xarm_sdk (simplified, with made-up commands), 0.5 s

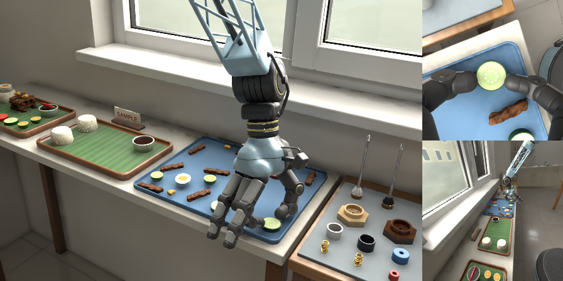R 589 -498 815, -20 -22 -95, -86 50 7, 31, tips 0 -30 158, 30 118 163, 0 24 160, -30 113 166. Camera -68 -688 1336, 80 39 -45, 45 -89 2
arm.set_servo_cartesian([588.7, -497.8, 814.5, 175.9, -17.0, -118.9])
arm.set_gripper_position(174)
arm.move_thumb(0.0, -30.1, 157.7)
arm.move_index(30.3, 117.5, 162.8)
arm.move_middle(0.0, 24.4, 160.1)
arm.move_ring(-30.3, 113.1, 165.8)

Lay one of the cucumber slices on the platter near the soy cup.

arm.set_servo_cartesian([593.6, -455.2, 839.0, 175.9, -17.0, -120.9])
arm.set_gripper_position(164)
arm.move_thumb(0.0, -29.5, 157.7)
arm.move_index(30.3, 116.8, 163.7)
arm.move_middle(0.0, 22.9, 159.8)
arm.move_ring(-30.3, 117.2, 162.8)
